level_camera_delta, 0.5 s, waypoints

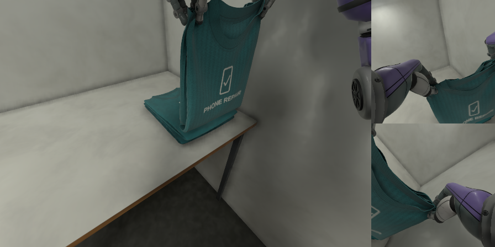R 192 17 477, 14 91 38, -59 -23 77, 2, tips 16 37 125, 20 56 127, 3 53 127, -13 47 122. L 21 17 347, 13 91 39, 60 24 -77, 1, tips 15 -40 125, 22 -55 127, 4 -58 126, -12 -51 120. Base. Head -15 40. Camera 382, 0 64 77, 100 0 0

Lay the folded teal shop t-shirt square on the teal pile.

R505515493497500497498t503532484i499477490m502487493r500500500 L506516493496501498499t505466482i497522490m501511495r500501500 E501500
